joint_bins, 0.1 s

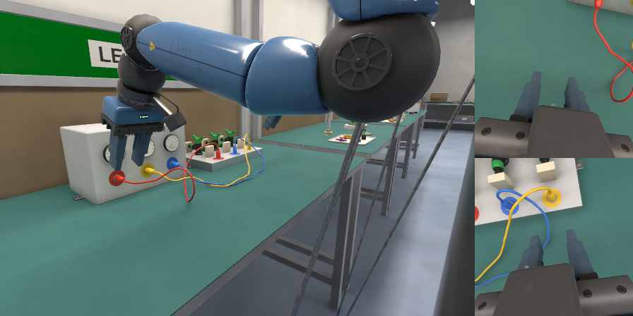R joints 31 5 99 17 -76 -32, 526 -412 950, 53 0 -85, 1 -100 0, 34. L joints 4 -14 121 0 -81 -3, 439 240 954, 43 3 -90, 2 -100 -3, 34. Torso joints 797. Base. Camera -31 474 1078, 61 -75 -25, -77 -63 -1

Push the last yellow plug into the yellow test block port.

done
